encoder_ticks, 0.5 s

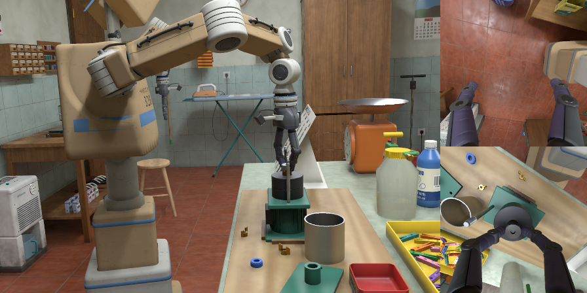R joints 114 29 -119 86 -74 21 43, 446 -287 200, 0 0 -100, -20 98 0, 26, tips 0 -22 146, 0 21 147. L joints -40 138 -81 79 49 42 -134, 166 714 232, 0 0 -100, 0 -100 0, 126, tips 0 75 146, 0 -74 147. Torso joints 539. Base. Camera 117 -1365 470, 14 97 -19, 99 -15 -5
3341,2380,694,3024,1204,2285,2533,26,0,-22,146,0,21,147,1594,3615,1130,2942,2608,2526,525,126,0,75,146,0,-74,147,539,0,0,2048

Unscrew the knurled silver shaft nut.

3392,2356,593,3044,1292,2335,1989,7,0,-7,140,0,0,138,1595,3615,1129,2941,2608,2528,525,126,0,75,146,0,-74,147,538,0,0,2048
